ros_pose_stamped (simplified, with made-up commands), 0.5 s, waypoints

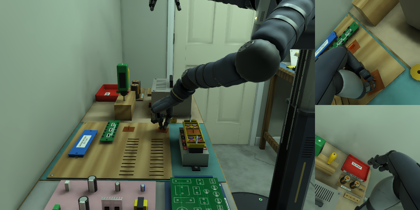R 484 -156 437, 0 0 -100, 100 0 0, 96, tips 15 -12 123, 21 106 124, 4 106 125, -13 107 122, -28 104 102. L 480 153 16, 0 0 -100, -99 15 0, 0, tips 15 -38 125, 17 -51 125, 6 -44 73, -10 -40 65, -21 -39 58. Base. Camera 443 1026 430, 6 -93 -35, -100 -6 1
right_pose: {position: {x: 0.4844, y: -0.1557, z: 0.4369}, orientation: {x: -0.707, y: -0.707, z: 0.000, w: 0.000}}
right_gripper: {position: 0.0960}
right_thumb: {thumb_x: 0.0149, thumb_y: -0.0120, thumb_z: 0.1231}
right_index: {index_x: 0.0211, index_y: 0.1056, index_z: 0.1242}
right_middle: {middle_x: 0.0039, middle_y: 0.1063, middle_z: 0.1253}
right_ring: {ring_x: -0.0125, ring_y: 0.1067, ring_z: 0.1216}
right_little: {little_x: -0.0281, little_y: 0.1044, little_z: 0.1022}
left_pose: {position: {x: 0.4796, y: 0.1525, z: 0.0163}, orientation: {x: 0.652, y: -0.758, z: 0.001, w: 0.001}}
left_gripper: {position: 0.0000}
left_thumb: {thumb_x: 0.0151, thumb_y: -0.0384, thumb_z: 0.1247}
left_index: {index_x: 0.0167, index_y: -0.0507, index_z: 0.1253}
left_middle: {middle_x: 0.0060, middle_y: -0.0440, middle_z: 0.0731}
left_ring: {ring_x: -0.0101, ring_y: -0.0404, ring_z: 0.0649}
left_little: {little_x: -0.0213, little_y: -0.0390, little_z: 0.0584}
base: {forward: 0.0000, left: 0.0000, turn_left: 0.000}

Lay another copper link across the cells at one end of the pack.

right_pose: {position: {x: 0.4844, y: -0.1557, z: 0.4367}, orientation: {x: -0.707, y: -0.707, z: 0.000, w: 0.000}}
left_pose: {position: {x: 0.4674, y: 0.1641, z: 0.0813}, orientation: {x: 0.675, y: -0.738, z: 0.001, w: 0.001}}
left_thumb: {thumb_x: 0.0161, thumb_y: -0.0501, thumb_z: 0.1206}
left_index: {index_x: 0.0179, index_y: -0.0447, index_z: 0.1220}
left_middle: {middle_x: 0.0060, middle_y: -0.0441, middle_z: 0.0672}
left_ring: {ring_x: -0.0100, ring_y: -0.0401, ring_z: 0.0597}
left_little: {little_x: -0.0205, little_y: -0.0395, little_z: 0.0547}
